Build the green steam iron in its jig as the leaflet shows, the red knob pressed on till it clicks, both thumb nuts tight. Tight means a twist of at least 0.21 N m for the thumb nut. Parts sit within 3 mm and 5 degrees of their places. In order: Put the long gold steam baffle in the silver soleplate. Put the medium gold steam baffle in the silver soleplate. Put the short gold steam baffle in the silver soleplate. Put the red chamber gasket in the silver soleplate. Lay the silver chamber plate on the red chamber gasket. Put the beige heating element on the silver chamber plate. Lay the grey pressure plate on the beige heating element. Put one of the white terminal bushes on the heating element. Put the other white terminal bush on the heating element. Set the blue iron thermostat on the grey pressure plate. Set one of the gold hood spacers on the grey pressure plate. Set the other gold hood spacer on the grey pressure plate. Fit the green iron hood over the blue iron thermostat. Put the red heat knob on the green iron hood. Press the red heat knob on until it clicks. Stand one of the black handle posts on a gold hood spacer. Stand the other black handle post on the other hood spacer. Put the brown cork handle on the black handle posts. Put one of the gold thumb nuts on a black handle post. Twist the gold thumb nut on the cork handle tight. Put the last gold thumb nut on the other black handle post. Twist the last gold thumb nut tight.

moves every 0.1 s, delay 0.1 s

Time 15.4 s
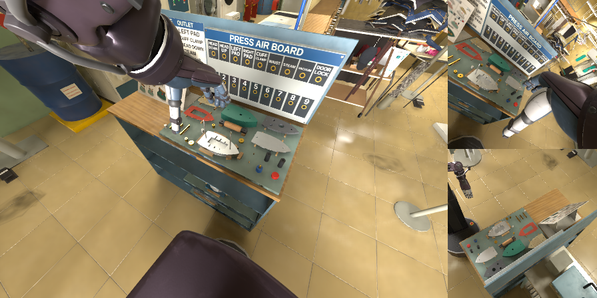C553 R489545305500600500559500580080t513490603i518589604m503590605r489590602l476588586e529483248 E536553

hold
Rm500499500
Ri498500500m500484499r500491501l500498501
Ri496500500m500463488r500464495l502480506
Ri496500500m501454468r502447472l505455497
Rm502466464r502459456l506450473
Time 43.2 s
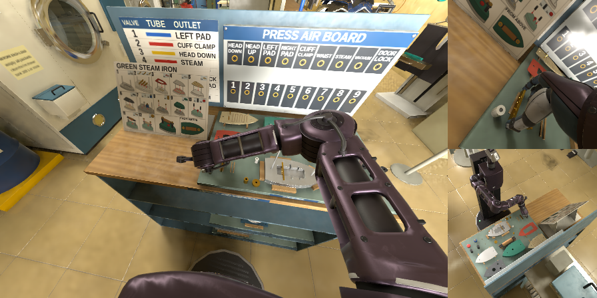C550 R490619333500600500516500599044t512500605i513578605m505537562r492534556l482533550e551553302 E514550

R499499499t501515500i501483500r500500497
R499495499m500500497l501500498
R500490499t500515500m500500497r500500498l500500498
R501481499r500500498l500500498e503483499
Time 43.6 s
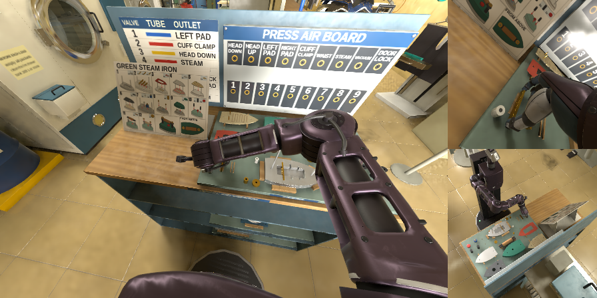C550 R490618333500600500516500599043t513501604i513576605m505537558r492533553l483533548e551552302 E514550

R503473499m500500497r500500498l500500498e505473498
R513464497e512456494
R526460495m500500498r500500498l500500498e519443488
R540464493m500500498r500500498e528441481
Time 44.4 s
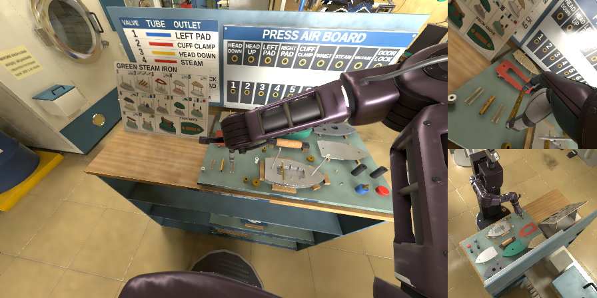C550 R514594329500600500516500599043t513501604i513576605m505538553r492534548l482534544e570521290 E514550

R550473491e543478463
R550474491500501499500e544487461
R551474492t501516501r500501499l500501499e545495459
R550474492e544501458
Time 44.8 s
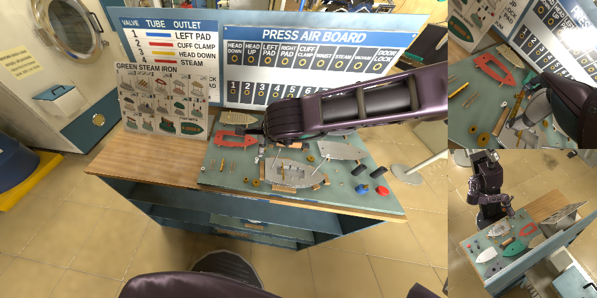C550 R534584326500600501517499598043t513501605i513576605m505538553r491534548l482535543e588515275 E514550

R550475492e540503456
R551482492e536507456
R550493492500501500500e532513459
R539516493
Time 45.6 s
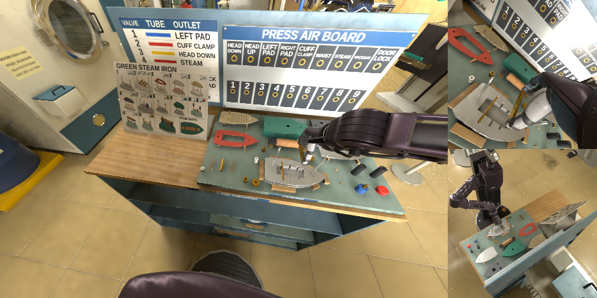C550 R561594322500600500518500598043t513501605i513576605m505538553r491535547l482535543e608530257 E514550

R499549499
R499538499
R498525499
R498512499
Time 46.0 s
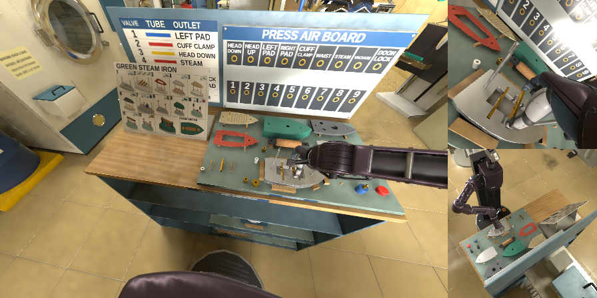C550 R562610322500600500518500598043t513501605i513576605m505538553r491535547l482535543e608540261 E514550

hold
hold
R499499500
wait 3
R499502499e500497502
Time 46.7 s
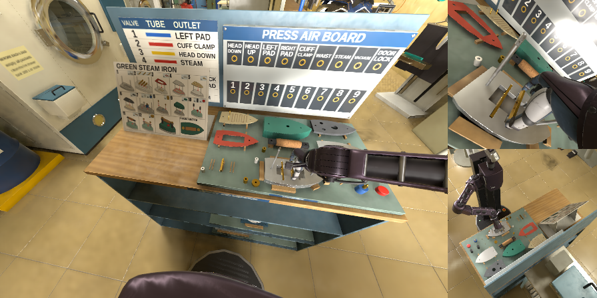C550 R561611322500600500518500598043t513501605i513576605m505538553r491535547l482535543e608541262 E514550

R500505499e500498502
R500504499499500499500e501501501
Re500503500
hold
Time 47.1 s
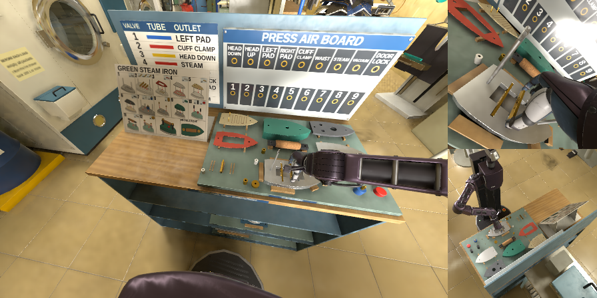C550 R562615322500600500518500598043t513501605i513576605m505538553r491535547l482535543e608543263 E514550

hold
R498499500
hold
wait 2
R499500499
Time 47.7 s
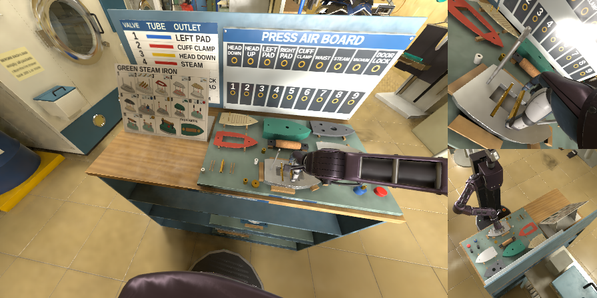C550 R562615322500600500518500598043t513501605i513576605m505538553r491535547l482535543e608542263 E514550

R499501499501500501500
hold
hold
hold
R498499500
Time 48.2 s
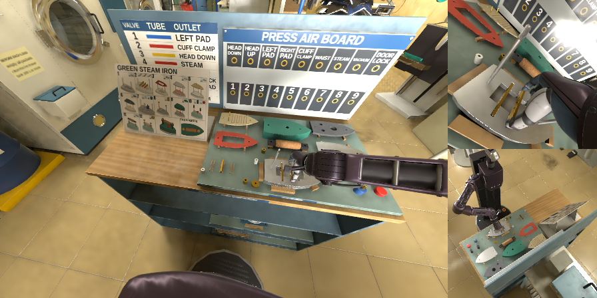C550 R562615322499600500518500598043t513501605i513576605m505538553r491535547l482535543e608543262 E514550

hold
R498499500500500499500
hold
hold
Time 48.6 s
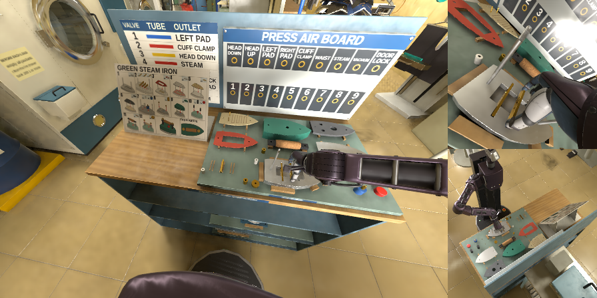C550 R562615322500600500518500598043t513501605i513576605m505538553r491535547l482535543e608543263 E514550

R499503499
R499506499
Re500507500
R499502500
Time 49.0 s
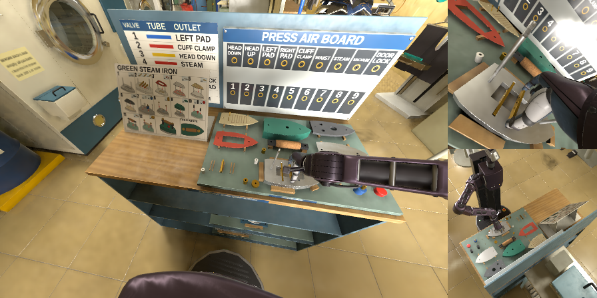C550 R562616322500600500518500598043t513501605i513576605m505538553r491535547l482535543e608544263 E514550

hold
hold
hold
Rt501508500i500492500r500501500
R499502500t500501500i500500501r500500499
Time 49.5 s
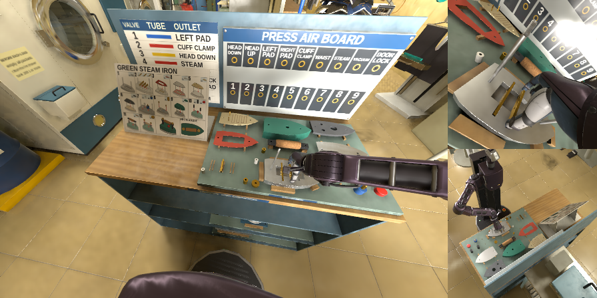C550 R562616322500600500518500598043t513501605i513576605m505538553r491535547l482535543e608544263 E514550

R499501500t500498500i500502500r500499500
R499500499t500496500i500504500r500499500
R499495499t500493499i500508499m500499502r500500501l500500501
R499490500t500492499i500509499m500499505r500500505l501497503
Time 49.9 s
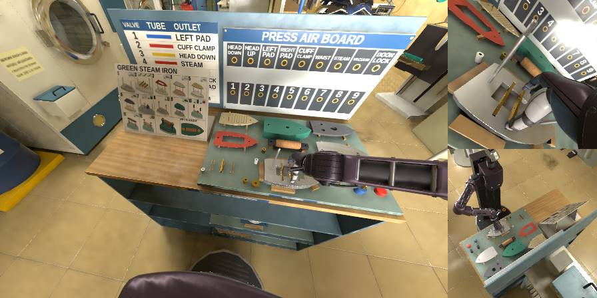C550 R562616322500600500518500598049t513497605i513580605m505538553r492534547l482535543e608544263 E514550

R499487500t500496499i500504499m500499506r500499504l500499503
R498488499t500500501m500500505l501498503
R498492499i500499501m500500504r500501503l500500504
R499496500m500500503r500501503
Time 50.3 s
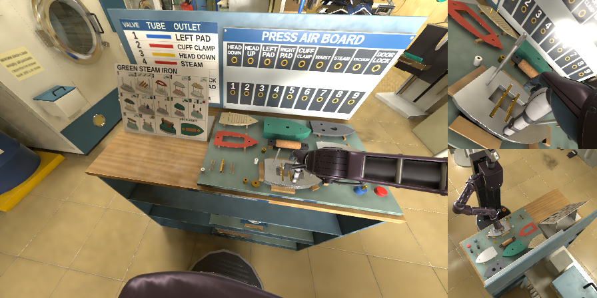C550 R561612322500600500518500598056t513492604i513586604m505537560r492534551l482533546e609542262 E514550

Rr500500503
Rr500500502l500500501
hold
R499492499t500505500i500494500r500500501
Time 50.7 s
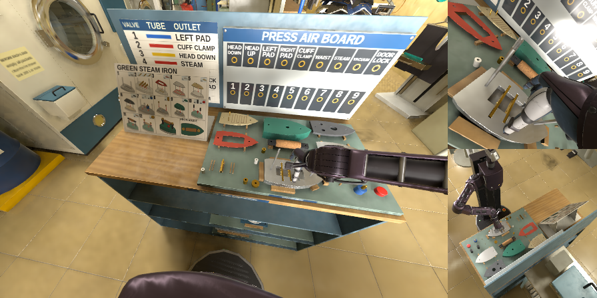C550 R562611322500600500518500598055t513493604i513586605m505536562r492534555l482533549e609542262 E514550

R499478499
R495462500i500497500
R490451501t500510501i500490501m500500499r500500499
R477452503499500499500t500501500i500500501m500500501r500499500
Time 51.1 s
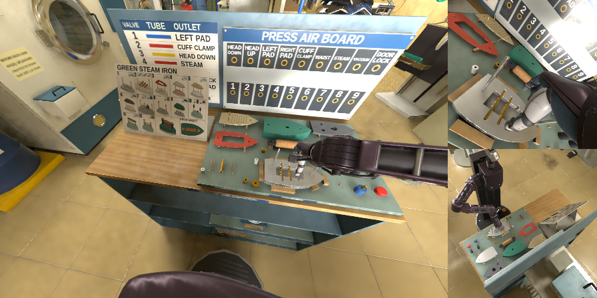C550 R560599322500600501518499598044t513500605i513578606m505537562r492534555l482533549e608535260 E514550

R460464506499500496500i500502500m500500501e474468528
R446482509499499494500r500500501e457466545
R439497510499499494500e445468551
R438507510498499494500e435472549
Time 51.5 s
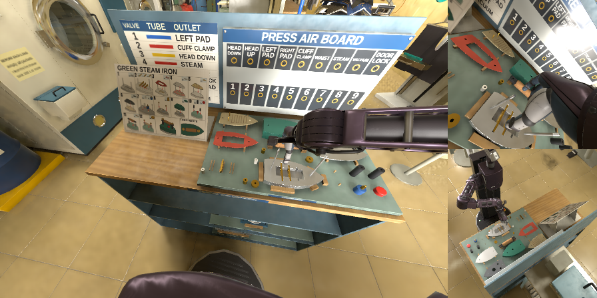C550 R542590325506600499517500598046t513499605i513579606m505536563r492534556l482533550e593523274 E514550

R439511509499500494500e429476543
R439512509499500495500e426483536
R438511508500499495500e429494531
R440515508499499494500e433507527
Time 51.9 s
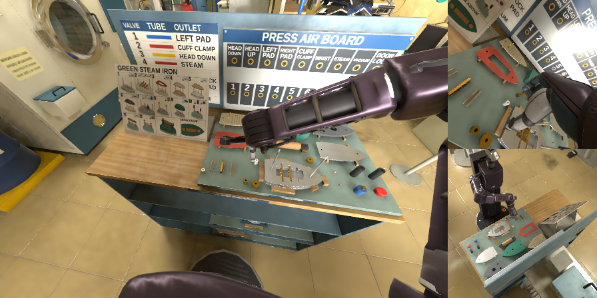C550 R520595329514599497517500599046t513499605i513580606m505537563r492534556l482533550e566516289 E514550

R442521508499499494500e440523526
R451530507499499495500e457543526
R466540505e476556523
R482540503e488550516
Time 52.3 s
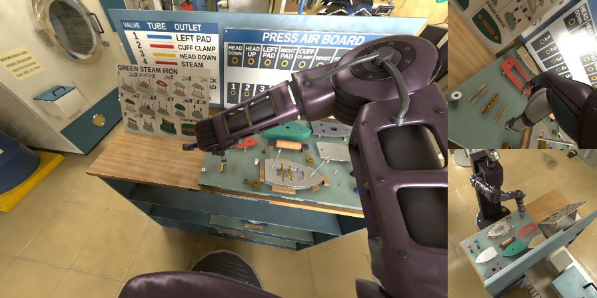C550 R501606331521598496516501599046t513499605i513580606m505537563r492534556l482533550e548530299 E514550

R493533501e495533508
R499520499e497519504
R500509498
hold
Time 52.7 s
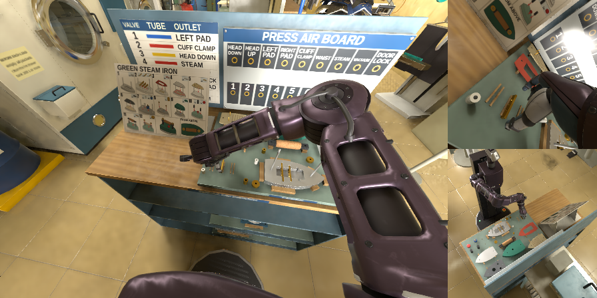C550 R499615332521598496516500599046t513499605i513580606m505537563r492534556l482533550e546540301 E514550

hold
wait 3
R500506499
R501512499
R501516499e501515502
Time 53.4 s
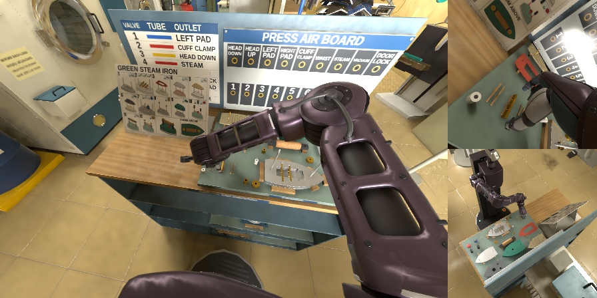C550 R499617332521598496516500599046t513499605i513580606m505537563r492534556l482533550e546541302 E514550

R500514499
R500508499
hold
hold
